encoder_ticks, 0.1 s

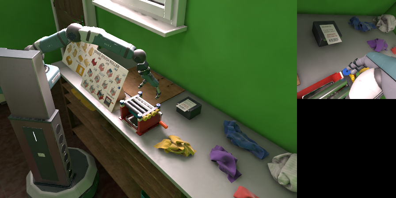R joints 96 55 56 49 11, 8 -693 1075, 14 27 -95, -25 -92 -30, 96, tips 15 -12 123, 21 106 124, 4 106 125. Torso joints 747. Base. Camera -1163 -818 1890, 80 8 -59, 12 -99 2
3141,2668,2688,2609,2172,96,15,-12,123,21,106,124,4,106,125,747,0,0,2048

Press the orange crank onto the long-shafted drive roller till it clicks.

3149,2658,2727,2548,2232,93,15,-6,124,21,98,125,4,101,125,747,0,0,2048
